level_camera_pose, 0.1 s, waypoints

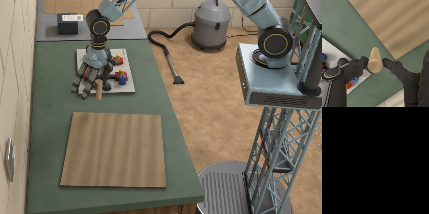R -175 1022 1468, 0 100 0, -63 0 -78, 26, tips 0 -26 176, 30 110 169, 0 23 178, -30 108 170. Base. Camera 2031, 5 61 79, 100 -9 0
R456756617500600500437500422026t500500500i500500500m500500500r500500500 B500500500

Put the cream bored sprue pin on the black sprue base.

R459753640501600500439500421012t500504499i500504497m500494498r500497501
